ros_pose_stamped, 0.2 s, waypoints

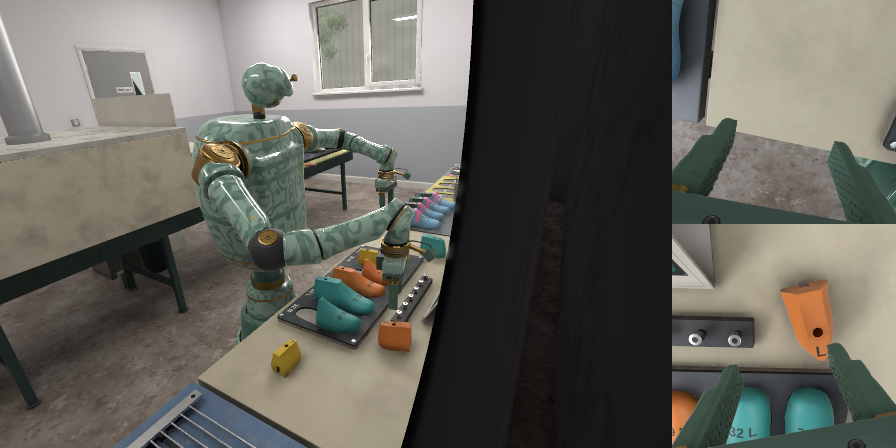R 524 -235 125, 0 0 -100, 5 -100 0, 67. L 367 400 140, 0 0 -100, -21 -98 0, 73. Base. Camera 663 -981 625, -33 87 -37, 94 34 -6
right_pose: {position: {x: 0.5239, y: -0.2346, z: 0.1254}, orientation: {x: 1.000, y: 0.023, z: -0.002, w: 0.000}}
right_gripper: {position: 0.0669}
left_pose: {position: {x: 0.3668, y: 0.4004, z: 0.1403}, orientation: {x: 0.995, y: -0.104, z: -0.002, w: 0.001}}
left_gripper: {position: 0.0727}
base: {forward: 0.0000, left: 0.0000, turn_left: 0.000}

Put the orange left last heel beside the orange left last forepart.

right_pose: {position: {x: 0.5541, y: -0.2626, z: 0.1123}, orientation: {x: 0.999, y: 0.050, z: 0.003, w: 0.003}}
left_pose: {position: {x: 0.3670, y: 0.4002, z: 0.1398}, orientation: {x: 0.995, y: -0.104, z: -0.002, w: 0.002}}
base: {forward: 0.0000, left: -0.0001, turn_left: 0.000}
